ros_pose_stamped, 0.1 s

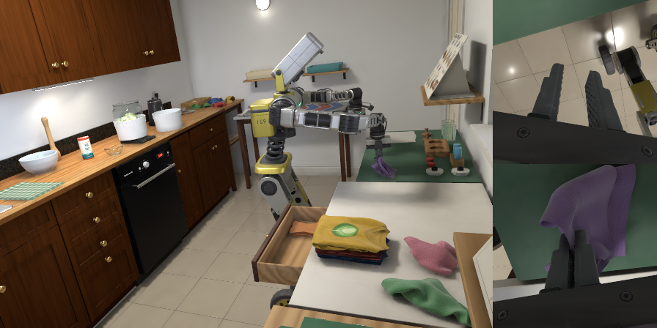R 473 -11 866, 3 1 -100, 100 -1 3, 3. L 376 250 953, 0 0 -100, -59 -81 0, 24. Base. Camera 364 -1817 1501, -28 91 -31, 96 25 -14
right_pose: {position: {x: 0.4729, y: -0.0109, z: 0.8655}, orientation: {x: 0.711, y: 0.703, z: 0.015, w: 0.010}}
right_gripper: {position: 0.0026}
left_pose: {position: {x: 0.3765, y: 0.2497, z: 0.9530}, orientation: {x: -0.952, y: 0.307, z: 0.000, w: 0.001}}
left_gripper: {position: 0.0242}
base: {forward: 0.0000, left: 0.0000, turn_left: 0.000}

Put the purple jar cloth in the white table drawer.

right_pose: {position: {x: 0.4760, y: -0.0114, z: 0.8730}, orientation: {x: 0.714, y: 0.700, z: 0.011, w: 0.007}}
right_gripper: {position: 0.0000}
left_pose: {position: {x: 0.3765, y: 0.2497, z: 0.9529}, orientation: {x: -0.952, y: 0.306, z: 0.000, w: 0.001}}
